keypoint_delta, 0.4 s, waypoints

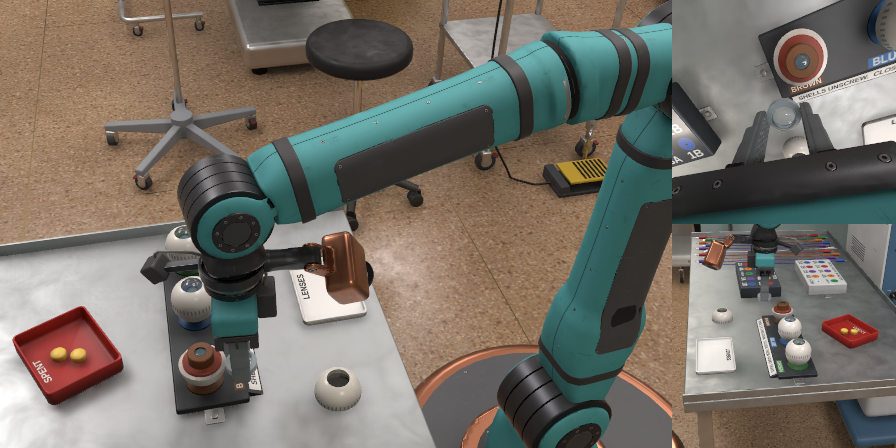R -102 716 630, 1 100 -1, -11 1 99, 36. Camera 1655, 1 63 78, 100 -1 0

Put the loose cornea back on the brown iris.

R450493522493500507501499498
